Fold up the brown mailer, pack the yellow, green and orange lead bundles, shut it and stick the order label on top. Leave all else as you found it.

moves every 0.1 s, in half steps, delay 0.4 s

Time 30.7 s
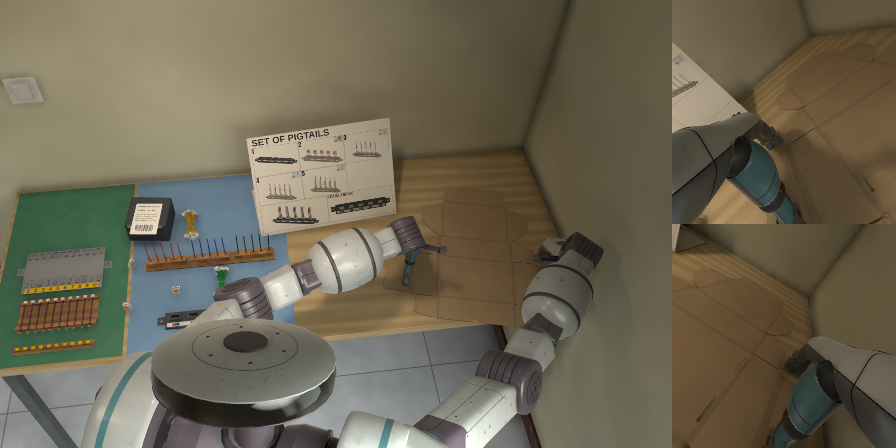C551 R656890525499600490512510599119t521486652i530630654m505632654e595824411 L557890538499600491487491401119t521514652i530370654m505368654e451833463

R499502476m501496502 L497502476492498502500m500505502
R501502470494496502500m501493502 L498500458492494502500
R501504472494492502500m501492502 L498500446494492500500m500508502
R499504472494490502500m500493501 L496502442496490500500
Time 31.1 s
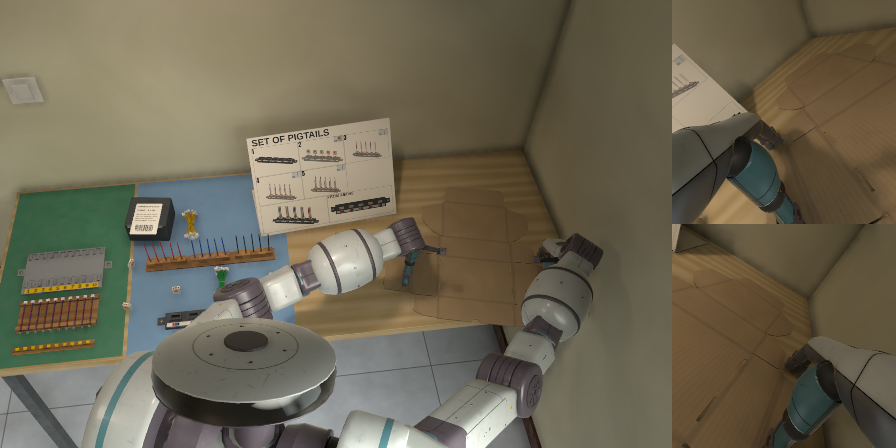C551 R655890525499600491512509599119t521486652i530630654m505635654e596827409 L556890537499600491487491401119t521514652i530370654m506365653e450834463

R499504474494490502500m500493501 L494504442496490502500m500506501e488518490
R497506474496490502500 L494506442496490502500
R493506474496490502500 L490504442496490502500m500504501
R487506474496490502500 L486504441496490502500
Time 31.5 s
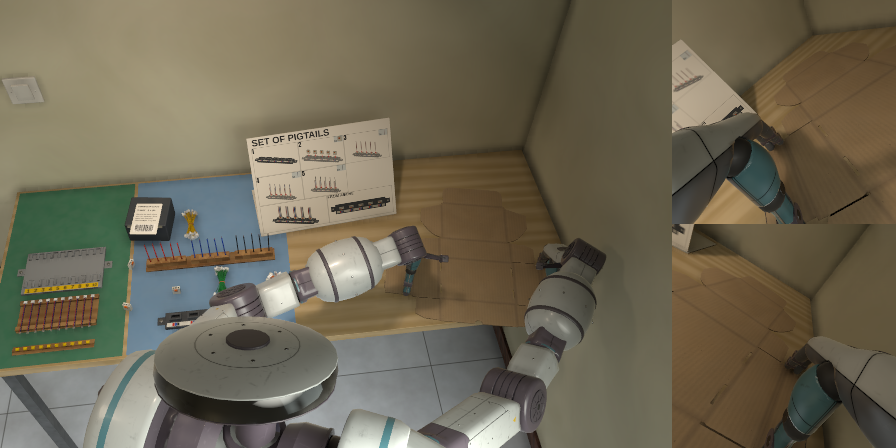C551 R656890520500599490508510599119t521486652i530630654m506632655e597830404 L556890529500599490491490401119t521514652i530370654m506370655e448837462

R483506473496492502500 L482504443496490502500
R479506473496492502500m501497500 L478504445496490500500e478522487
R473508473496492502500m501498500 L474506447496492500500m500502500
R467508475496492502500 L468506451496492502500m499501500
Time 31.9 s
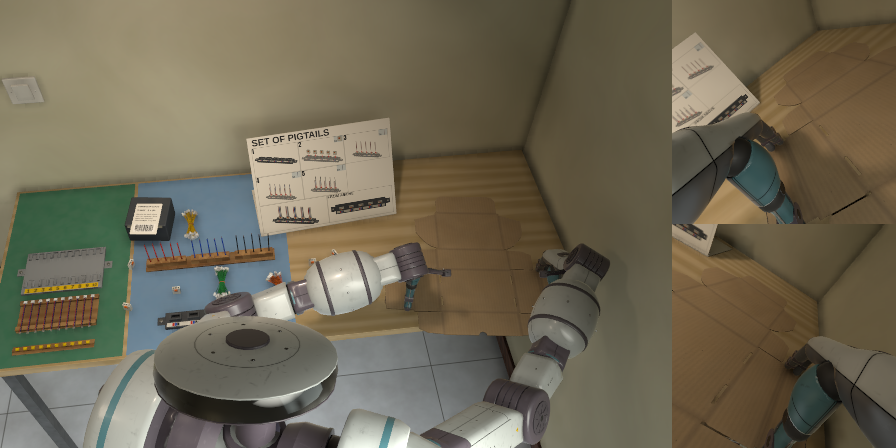C551 R654889514501599489500511599119t521486652i530630654m505629655e599835398 L554890515500599490499490401119t521514652i530370654m506371655e444843458

R461508477496492502500m501499500 L464504455496492502500
R457508478496494502500m501500501 L457504460496494502500
R451508480496494502500m501500501 L453504464496494502500
R447506482 L447504470m499501500e454514494
